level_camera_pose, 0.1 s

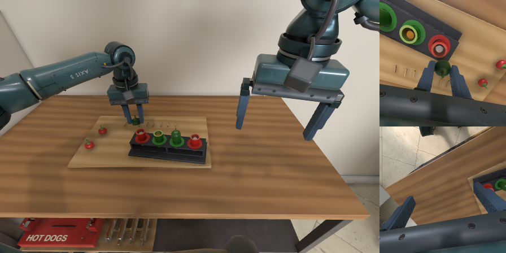R 154 207 244, 0 100 0, -97 0 25, 110. L -183 360 463, 0 100 -1, -99 0 -11, 29. Base. Camera 481, 0 65 76, 100 0 0
R539552311500600500403500525110 L454590366500600499401500489029 B500500500

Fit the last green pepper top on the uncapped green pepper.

L461589363500600499401500489029
